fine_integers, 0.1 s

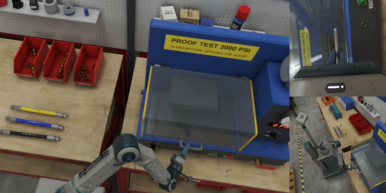R 415 -531 162, 92 -40 0, 0 0 -100, 12. Camera -91 -307 1418, 53 3 -85, 14 -99 5
41486,-53052,16238,-9825,15048,-15054,1161

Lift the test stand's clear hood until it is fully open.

41182,-52994,16870,-9834,15022,-15061,0
